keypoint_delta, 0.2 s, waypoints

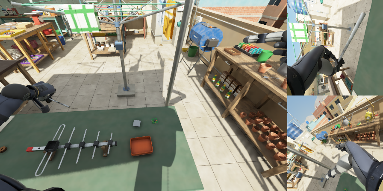R 286 87 278, -32 33 89, 95 11 30, 96, tips 15 -12 123, 21 106 124, 4 106 125, -13 107 122, -28 104 102. L -539 443 455, -60 76 26, -40 0 -92, 9, tips 15 -30 124, 16 -63 125, 7 -45 63, -10 -43 56, -22 -41 51. Base. Camera 721, 0 69 73, 100 0 0

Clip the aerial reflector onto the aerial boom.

R500500500500500499500500499 L483489467512500534511500513t502482494i503518494m500500500r500500500l501501501 B500500500
